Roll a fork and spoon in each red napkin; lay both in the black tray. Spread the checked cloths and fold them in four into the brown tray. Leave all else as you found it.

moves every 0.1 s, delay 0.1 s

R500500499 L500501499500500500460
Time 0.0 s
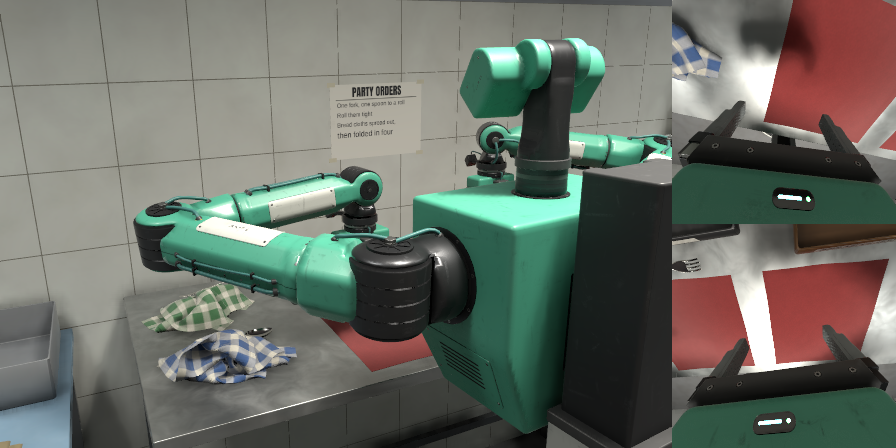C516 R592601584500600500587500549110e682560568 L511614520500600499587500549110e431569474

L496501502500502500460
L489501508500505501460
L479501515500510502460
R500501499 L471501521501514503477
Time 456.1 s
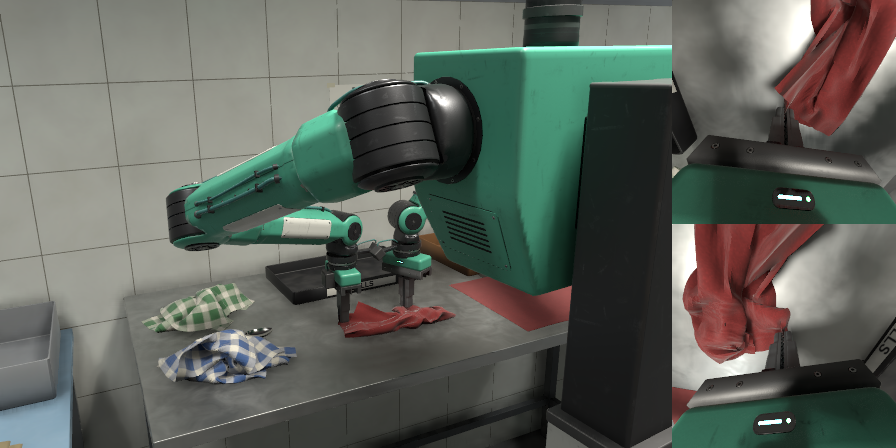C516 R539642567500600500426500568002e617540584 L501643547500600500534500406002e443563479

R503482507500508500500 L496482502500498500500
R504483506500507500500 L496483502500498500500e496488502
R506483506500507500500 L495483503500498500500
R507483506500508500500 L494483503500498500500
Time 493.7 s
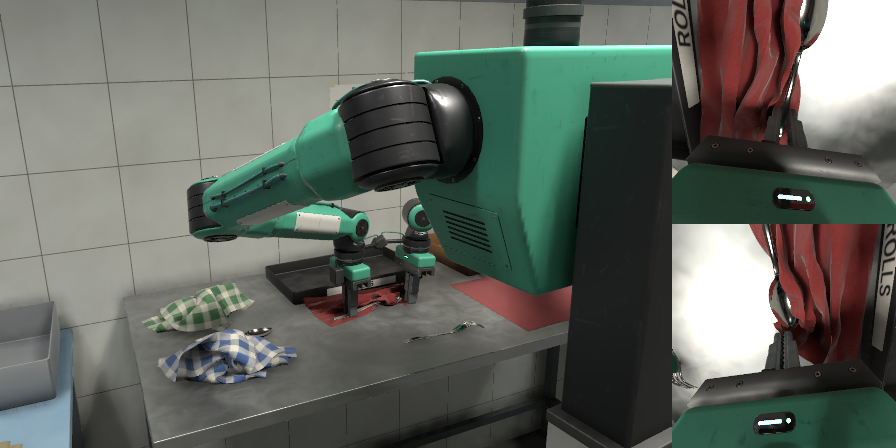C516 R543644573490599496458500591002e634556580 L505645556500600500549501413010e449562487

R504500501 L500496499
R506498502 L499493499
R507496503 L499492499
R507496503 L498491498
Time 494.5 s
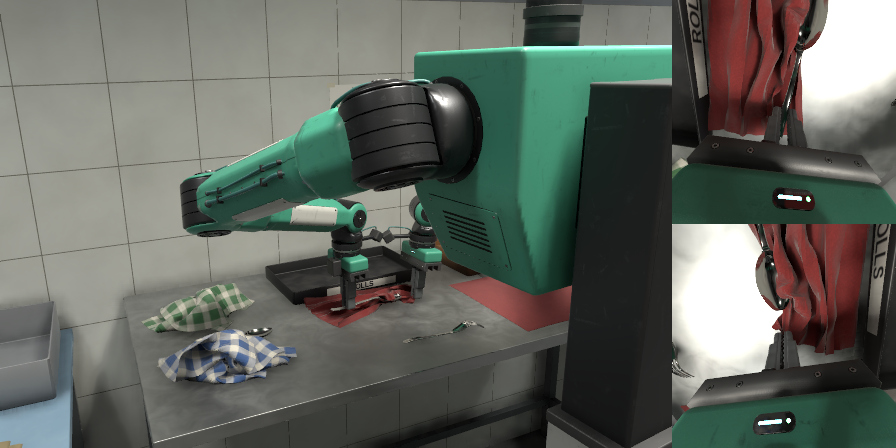C516 R547642576490599496458500591002e639554580 L504639555500600501548500412010e447559486

R506500503 L494497496
R505501503
R504501502 L496500499
hold
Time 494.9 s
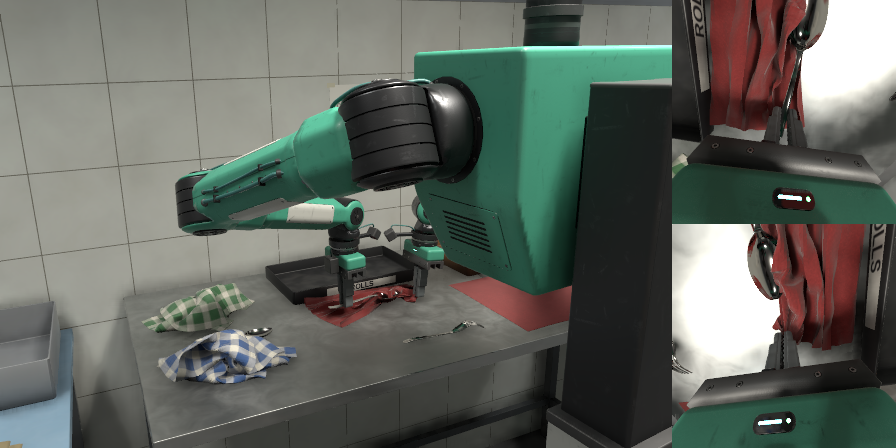C516 R548641577489599495458500591002e640553580 L503637554501600501548500412010e445558484

hold
hold
hold
hold
hold
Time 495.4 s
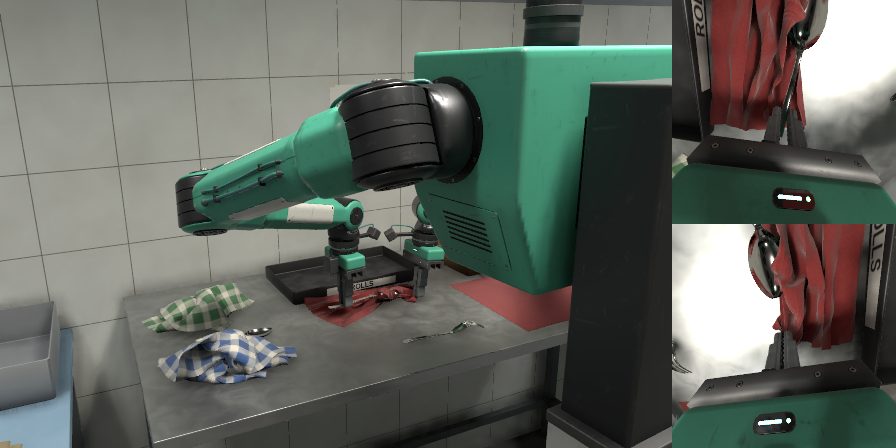C516 R548641577489599495458500591002e640553580 L503637554501600501548500412010e445558485

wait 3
R503501501
R503501503
R502501504
R502502505
R502502506
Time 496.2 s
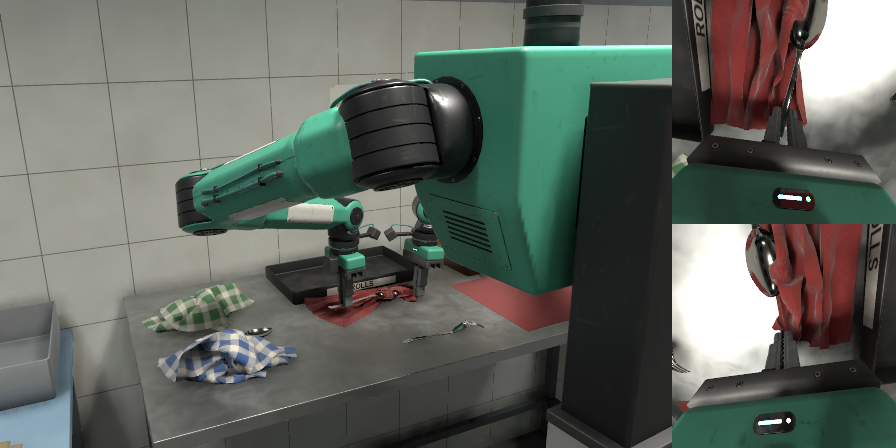C516 R548641578489599495458500591002e641553580 L503637555500600501548500412010e445558485

R502502506
R502501506
R503501506
R503502506
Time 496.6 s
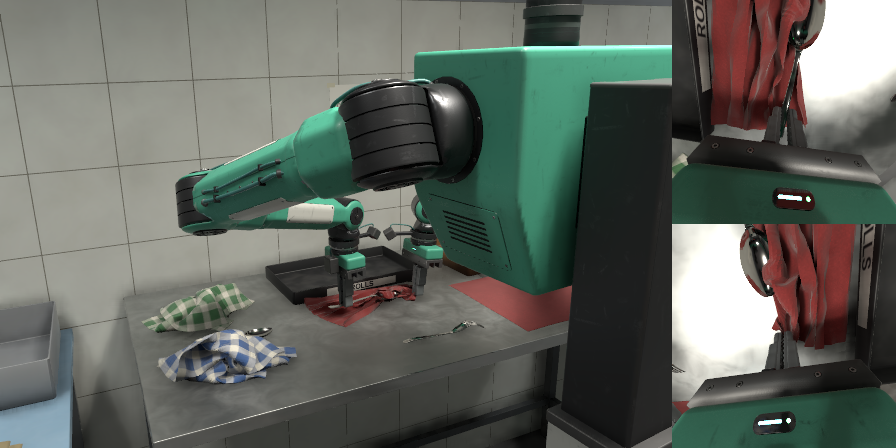C516 R548641580489599495458500591002e640553580 L503637555501600501549500413010e445558485

hold
R502501502 L498501498
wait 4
R503501502
R503501503
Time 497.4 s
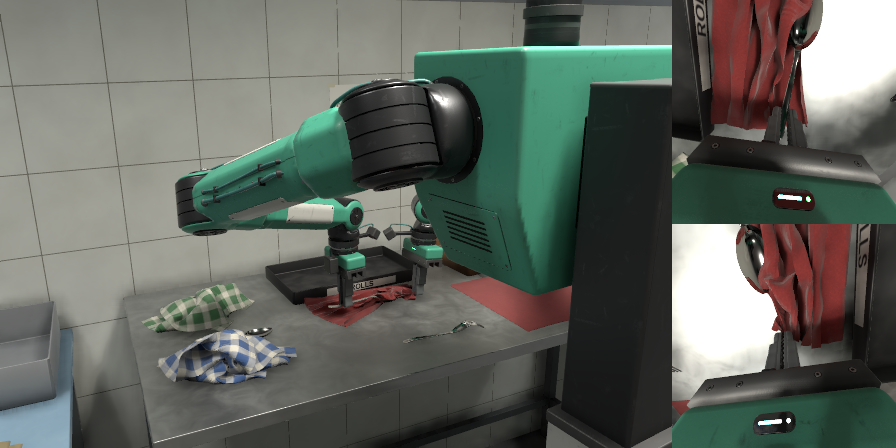C516 R548642582490599495458500591002e640553580 L503637555501600501549500413010e445558484

R504501504
R504501505
R505501505
R505501505
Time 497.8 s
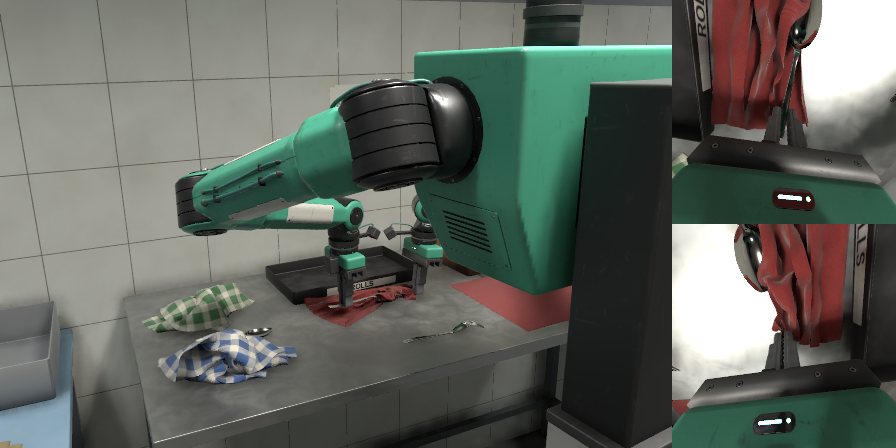C516 R549642583489599495458500591002e640553580 L503637555501600501549500413010e445558484

R505501505
R505501506
R505501506
R505501505
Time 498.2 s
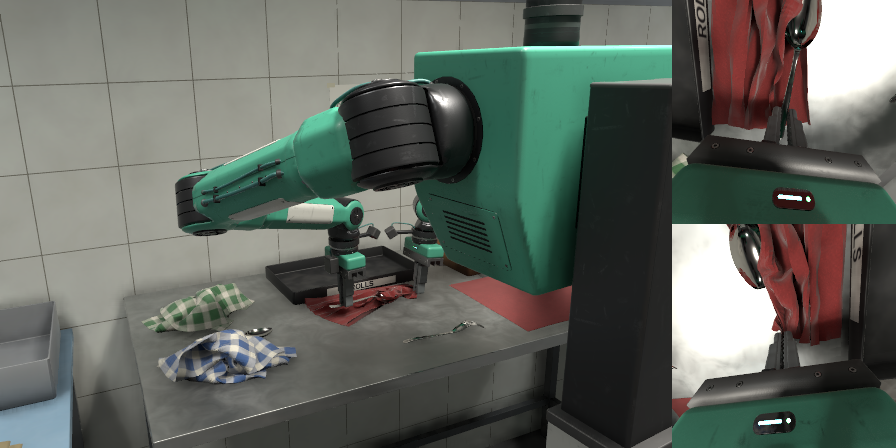C516 R549642584489599495458500591002e641553580 L503637555501600501549501413010e445558484

hold
hold
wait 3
R503501503 L497501496
hold
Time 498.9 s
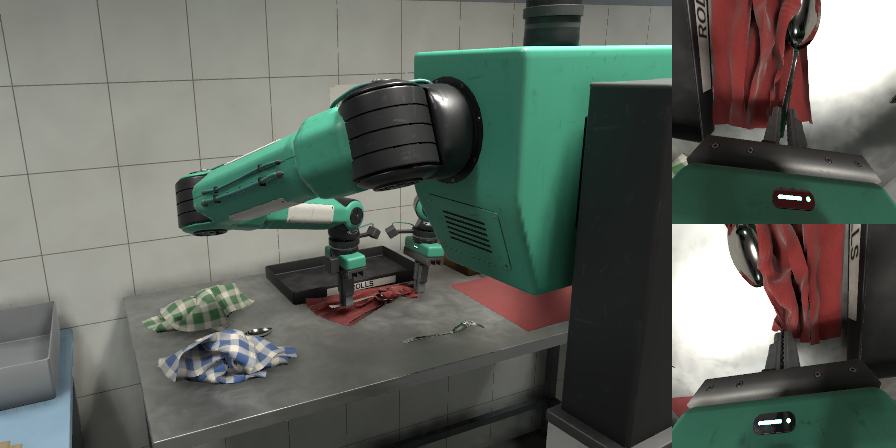C516 R550642585489599495458500591002e641553580 L503637555501600501549501413010e445558484

R502501504 L497501495
R502501505 L498502494
R501501505 L499502494
R501501505 L499501494
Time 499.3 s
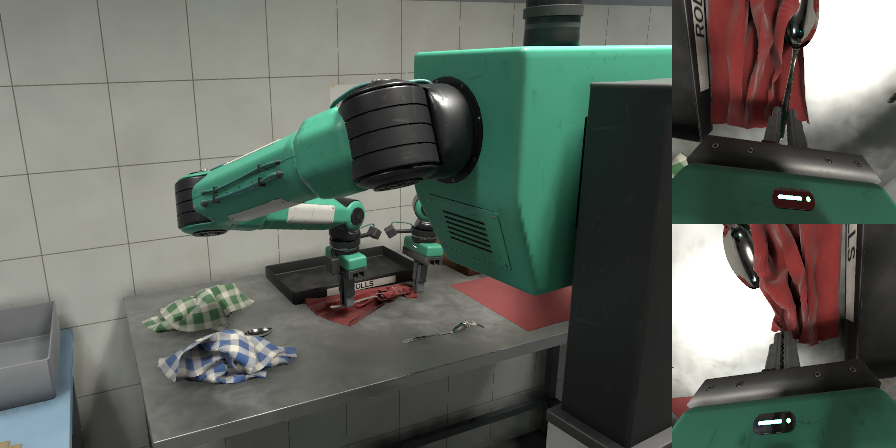C516 R549642586489599495458500591002e641553580 L503637554501600501549501413010e445558484

R501501506 L499501493
R502501506 L499501493
R502501505 L499502494
R502501505 L498502495
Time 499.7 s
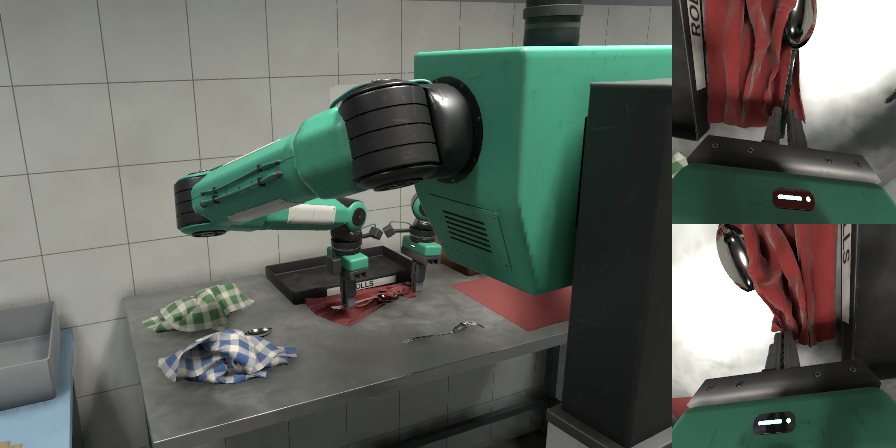C516 R548642587489599495458500591002e640553580 L504637553501600502550501413010e445559484

hold
L498501496
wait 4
L498502496
R503501503
R503501504 L498501495
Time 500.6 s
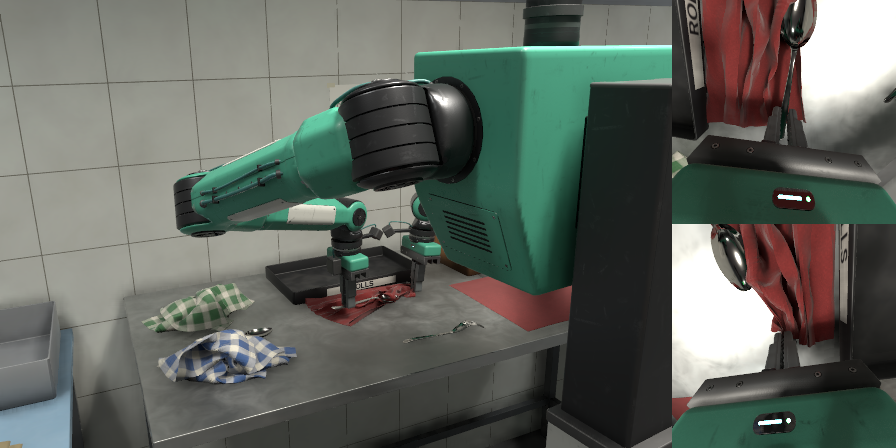C516 R548642587490599495458500591002e639553580 L504637552500600501550501413010e445559484

R503501504 L497501495
R503501505 L497501494
R504502505 L497501494
R504502505 L497501494
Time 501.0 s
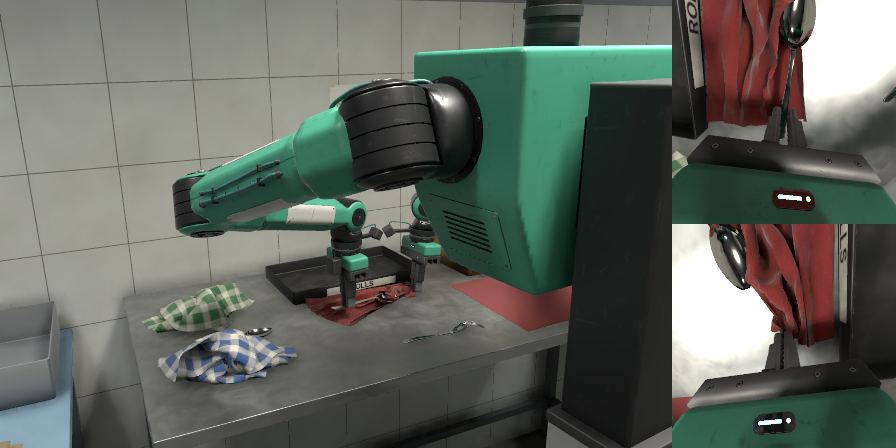C516 R548642588489599495458500591002e639553580 L504637552501600502550501413010e444559483

R503501504e498497501 L498500495
Re498497501 L500500497
R500501500
hold
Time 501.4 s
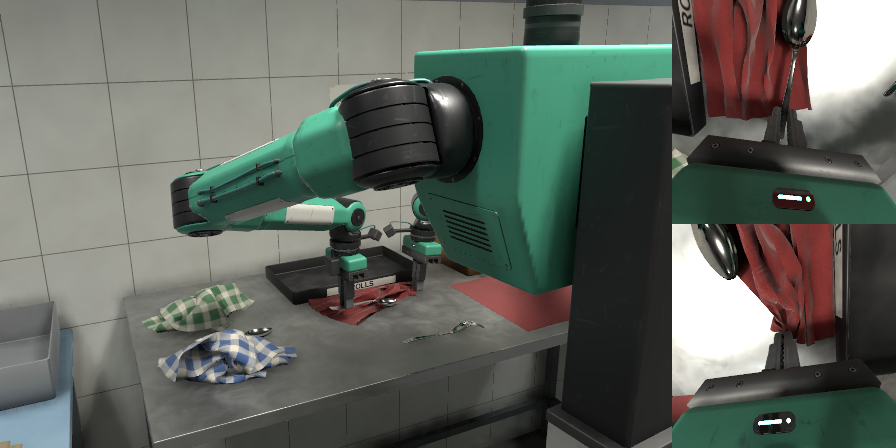C516 R549642589490599496458500591002e639553581 L503637550500600500549500413010e444558483

hold
hold
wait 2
R504500496500500500505 L498495497500500500505
R508499492500500499500 L496490495
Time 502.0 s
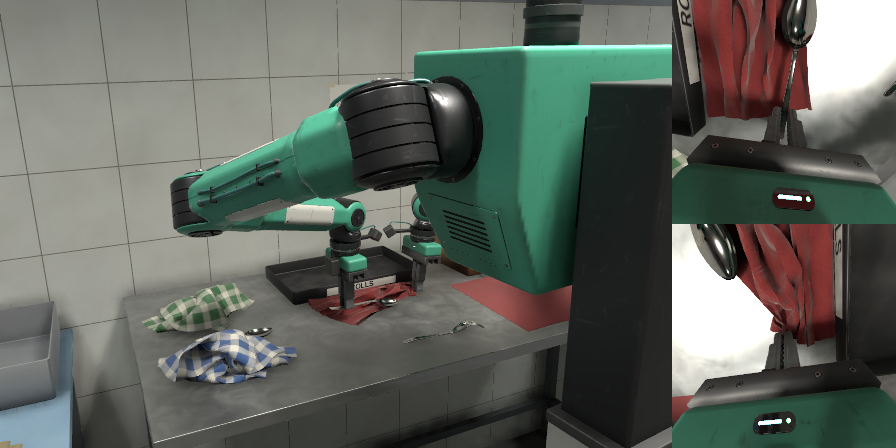C516 R549642589490599496458500591002e639553581 L503637550500600500549500413010e444558483

R512497489 L494484492
R514496486501500499500 L492480490
R515497485 L490481487e487486489
R516497485500500499500 L489485483
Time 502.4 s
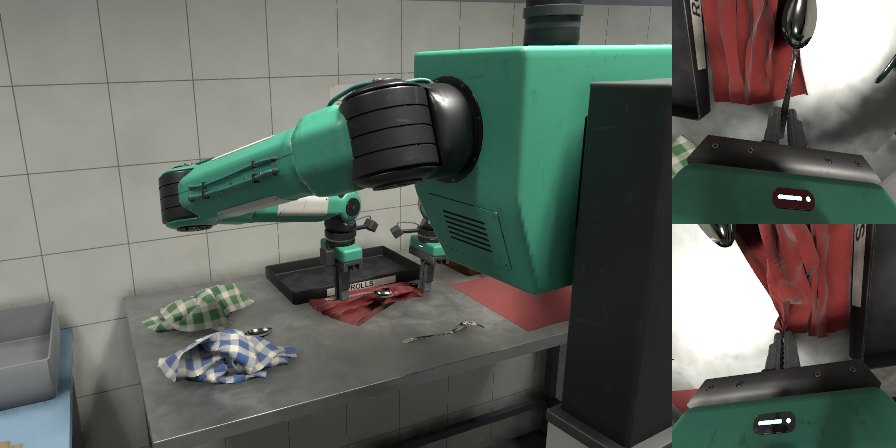C516 R554641584492600497458499591002e644552580 L500629547500600501549501413010e440555480

R515498484500500498500 L489490480500501500500
R515499484 L489493477
R514500483501500499500 L488495476500501500500
R514501483501500499500e509496499 L488495476
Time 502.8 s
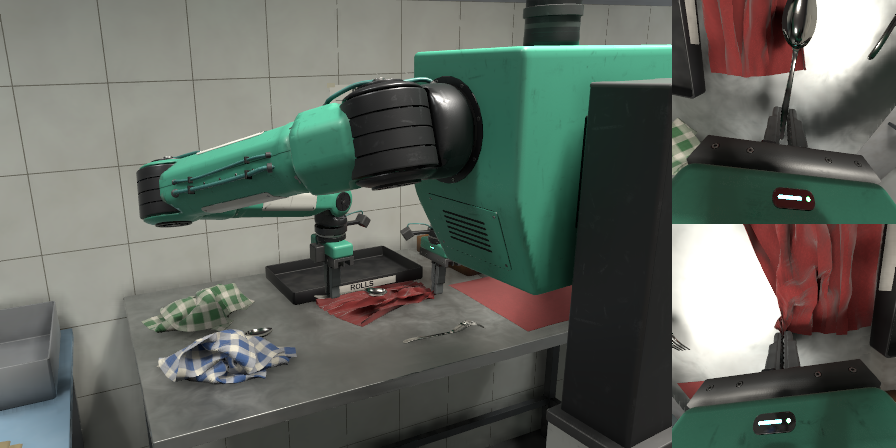C516 R561640578493600497458500591002e649551579 L495625538500600501548501412010e434551472

R513502483500500499500 L489495476500501500500
R513503483500500499500 L488495476500502500500
R513505482 L488495476
R512504482501500499500 L489495476
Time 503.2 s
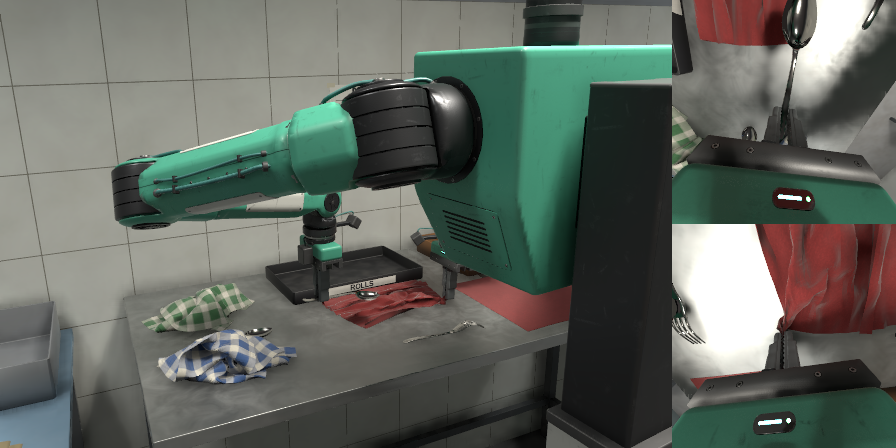C516 R566641570495600498458500591002e654550578 L489623528500600501546501411010e428549462

R512504482 L489496476500501500500
R512504483500500499500 L488496477
R510504486500500499500 L490497481500501500500
R508503490500500499500 L494497486
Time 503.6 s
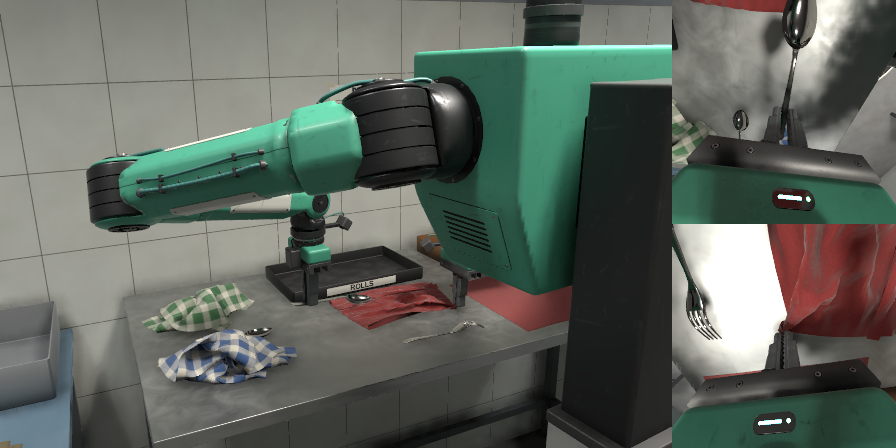C516 R571642563496600498458500591002e657552577 L484620519500600501545501411010e424546452

R504502494 L497499492
Le499496499
hold
hold
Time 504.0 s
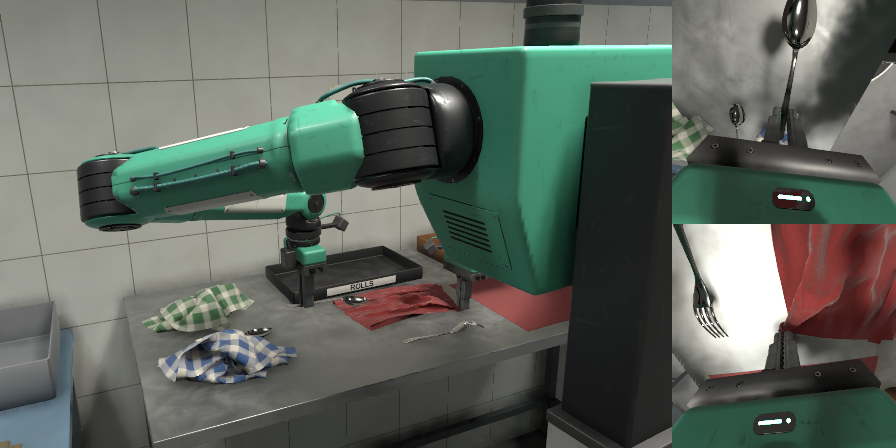C516 R572643561497600498458500591002e658552576 L483620516500600501545501411010e422545448

R501500499500500500518
hold
hold
hold
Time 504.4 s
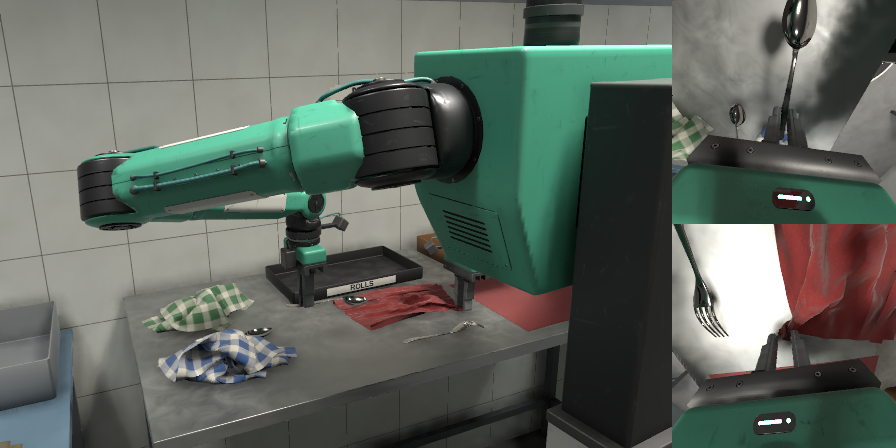C516 R572643561497600498458500591020e658552576 L483620516500600501545501411010e422545448

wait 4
R501495499
R501488498
R500481495
R499479491
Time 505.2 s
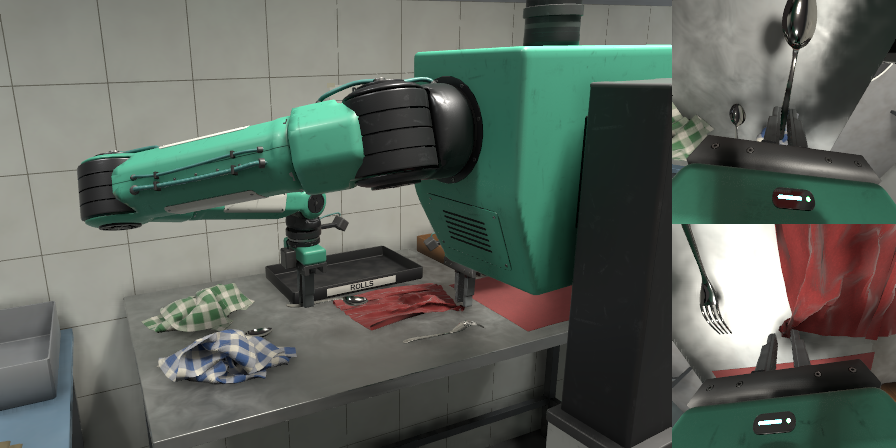C516 R573639561497600498458500591020e659551576 L483620516500600501545501411010e422545448

R495484485
R491491481501501499500e485499505
R487497477
R485500474501501499500
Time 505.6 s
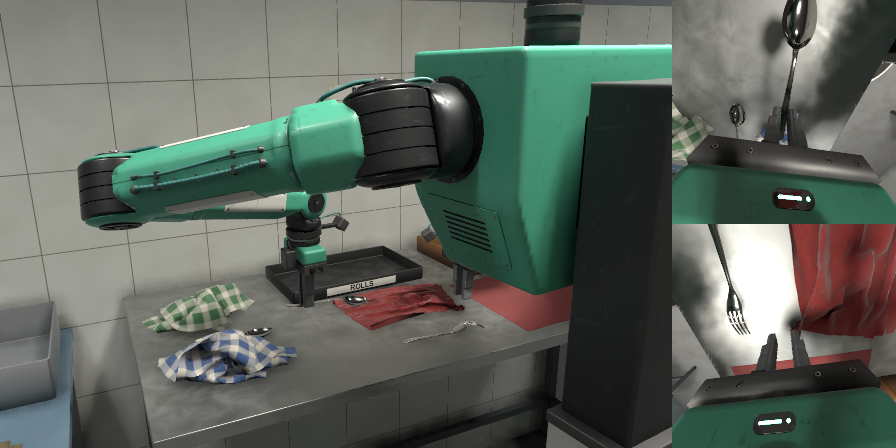C516 R569633554497600499459500591020e657549578 L483620516500600501545501411010e422545448

R485501472500501499500
R486500473500501499500 L501500499
R486501473500502499500
R485501473
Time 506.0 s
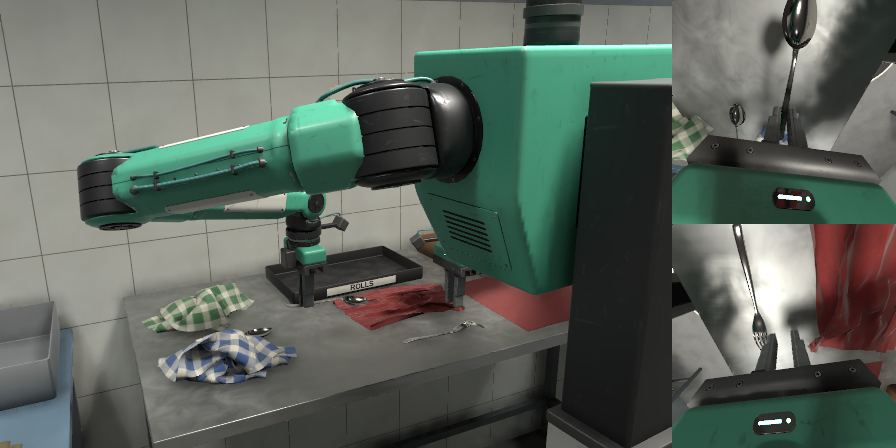C516 R563633543499600499461500592020e646553579 L483620516500600501545501411010e422545448

R485501473501501500500
R486501475501501500500
R489501479500501499500e475506500
R492500485
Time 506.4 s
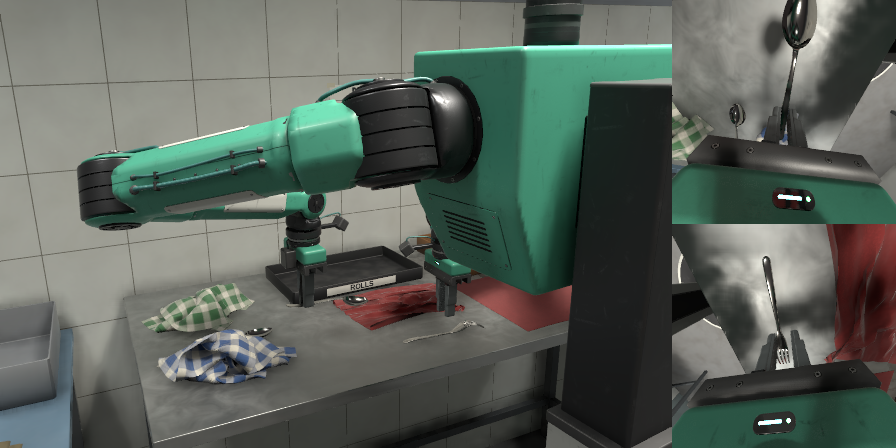C516 R556633532500600500463500593020e635559579 L483620516500600501545501411010e422545448

R496500491
R499501496
hold
hold
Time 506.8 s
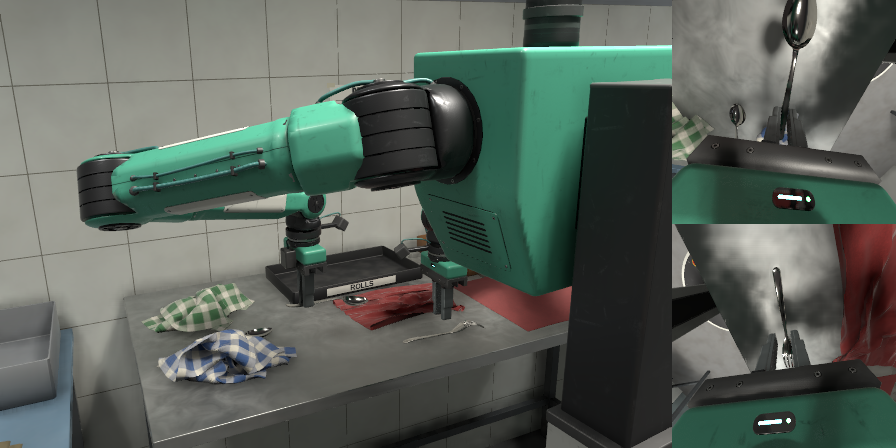C516 R554633529500600500463500593020e630560579 L483620516500600501545501411010e422545448

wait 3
R502501500
hold
R501501499
hold
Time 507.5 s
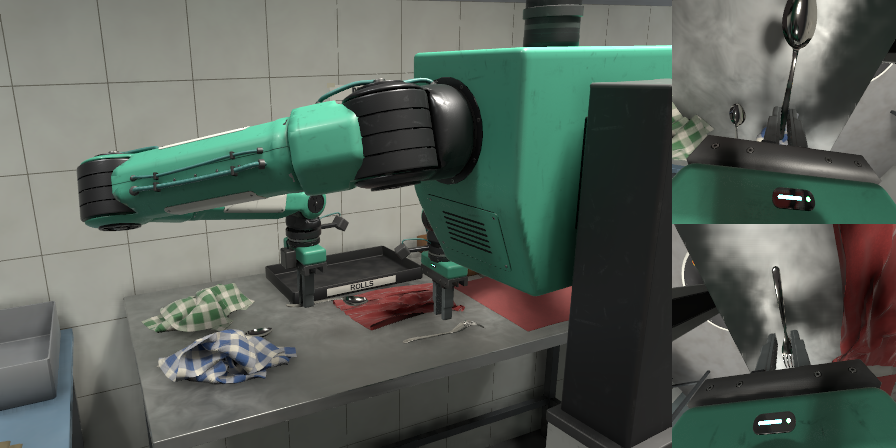C516 R554633529500600500463500593020e630560579 L483620516500600501545501411010e422545448

hold
R502500504 L503503495
R505500510 L506506491500501499500
R507501517 L509509485
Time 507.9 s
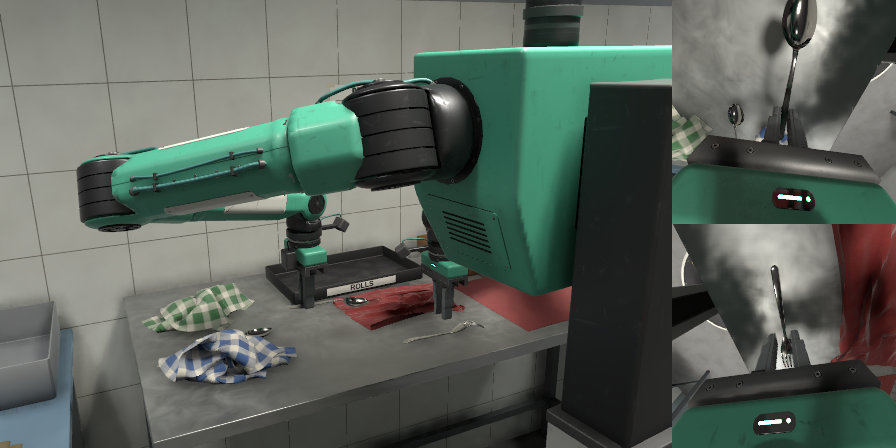C516 R554633530500600500463500593020e630560579 L483620516500600501545501411010e422545448

R509501521500499500500 L511511482500501500500
R509501523 L512513480
R509500523 L512513480500501500500
R509500523500499500500 L512513480
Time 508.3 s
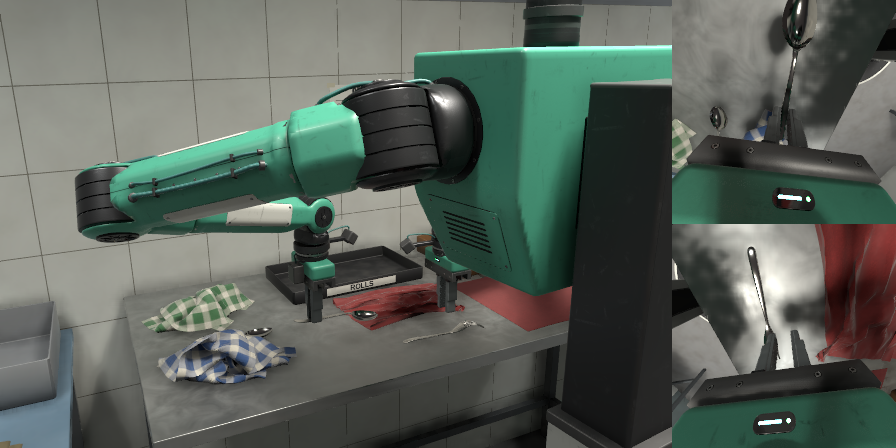C516 R558633540500600500462500593020e638556580 L487625507500600501543501410010e422548445

R509501523 L512512480500501500500
R509501524501499500500 L512512480
R509501523 L512513480500501500500e500505495
R509501522500499500500 L511515482
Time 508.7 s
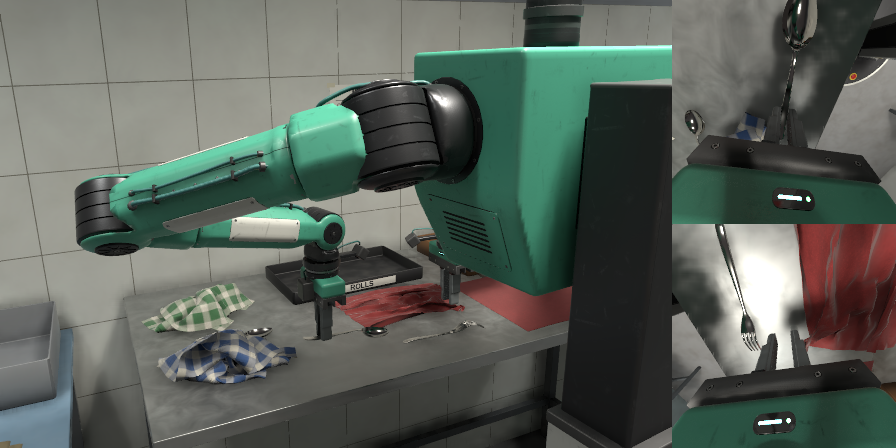C516 R562633549500600500461500592020e645553580 L492630500500600501542501409010e423552442

R510501523500499500500 L509518485
R509500523500499500500 L506521490
R509500522500499500500 L504523493
R507501517 L503519495
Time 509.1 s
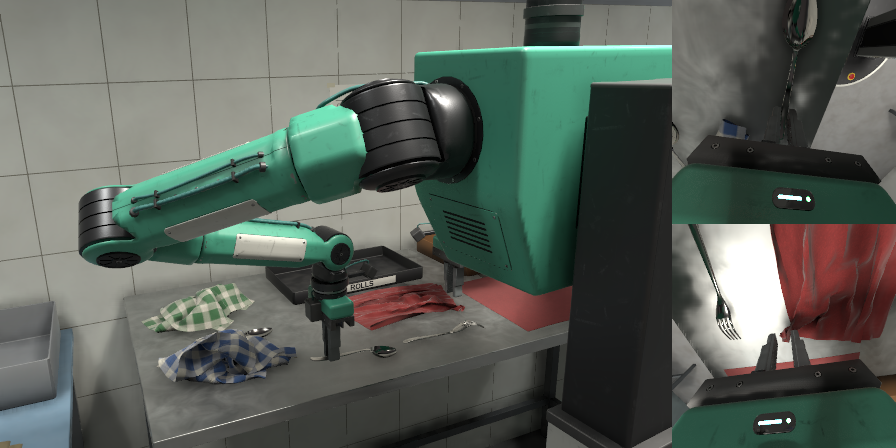C516 R566633561500600500459500591020e651550579 L495639493500600500542501409010e424556441

R506501513e506493500 L503514496
R503500506 L501508498
hold
R500501499 L500501499
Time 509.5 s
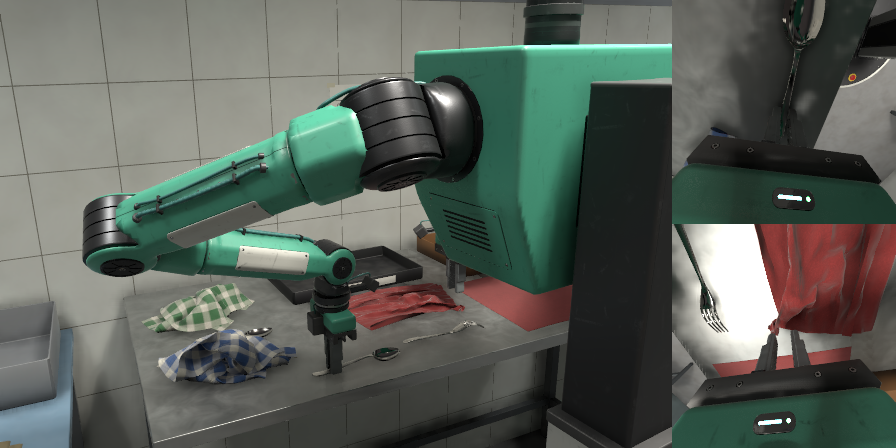C516 R568633565500600500459500591020e654547579 L496644492500600501542501409010e425559440

hold
L501500499500500500512
hold
hold
hold
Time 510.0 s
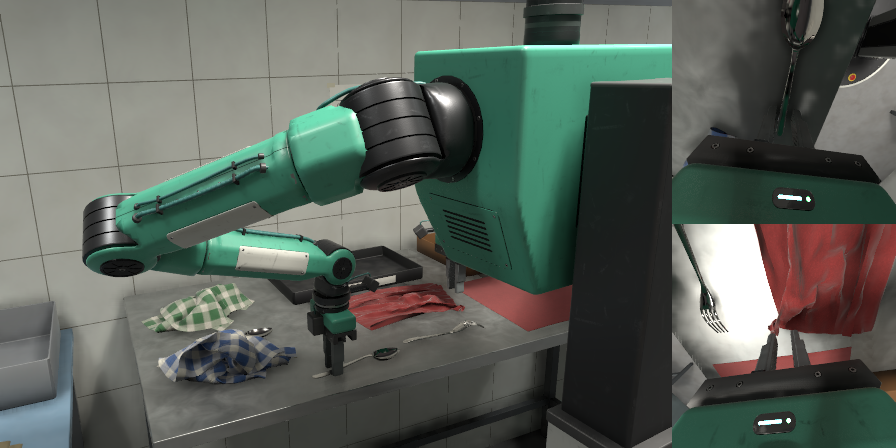C516 R568633565500600500459500591020e654547579 L496644492500600500542500409022e425559440

hold
hold
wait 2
L500493500500500500508
L499485501
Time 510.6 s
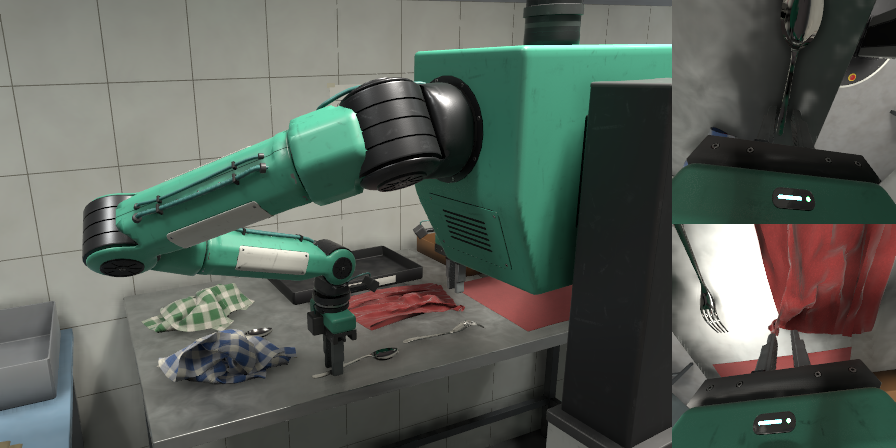C516 R568633565500600500459500591020e654547579 L496644492500600500542500409022e425559440

L500479505
L503478509
L508483517
L512491523
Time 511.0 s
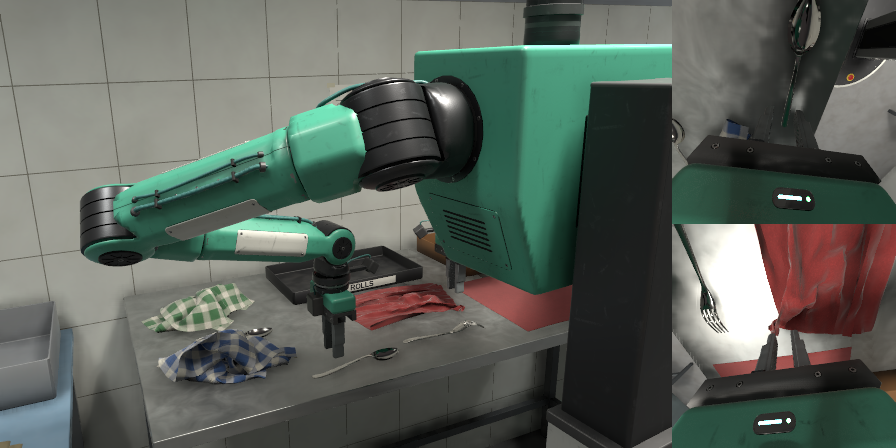C516 R568633565500600500459500591020e654547579 L497634495500600500542500409030e424555442

L514497529
L516500531500499500500e511504535
L516501531e512503535
L516501531
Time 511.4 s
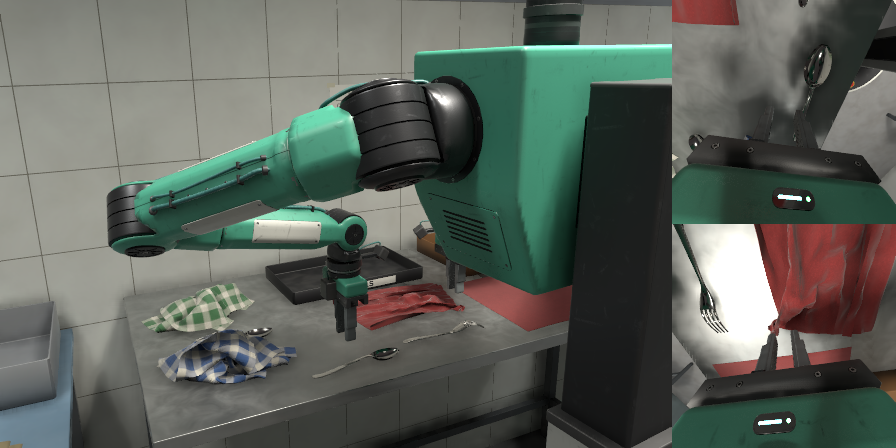C516 R568633565500600500459500591020e654547579 L503633508500600500542500409030e428557455

L516501532
L516502532501499500500
L516502532
L516501531500499500500
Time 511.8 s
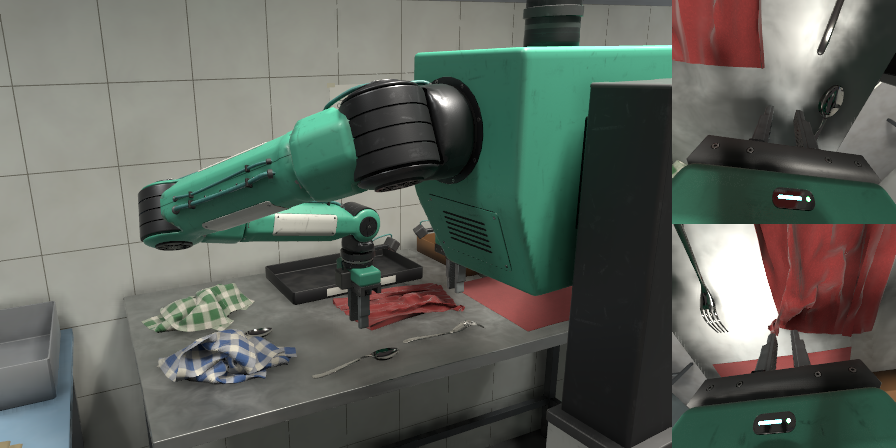C516 R568633565500600500459500591020e654547579 L510633522500600500543500410030e435559469

L516501532
L516501530
L513501525501499500500
L509501517
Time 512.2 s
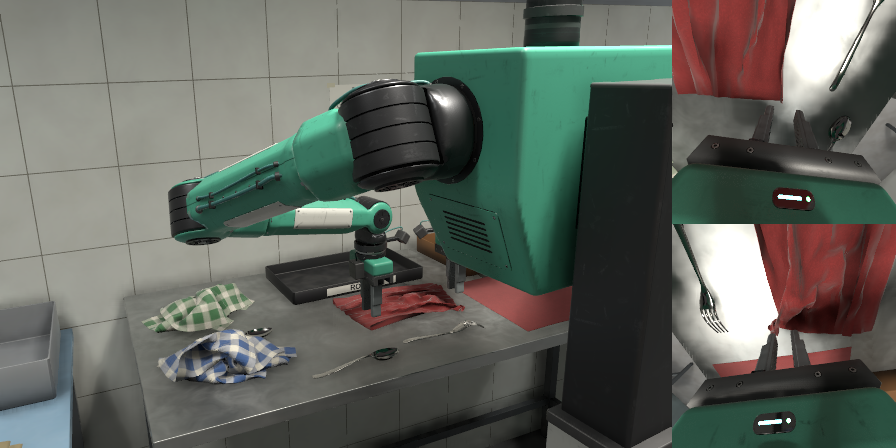C516 R568633565500600500459500591020e654548579 L517633536500600500544500410030e443561480

L505501508
hold
hold
hold
hold
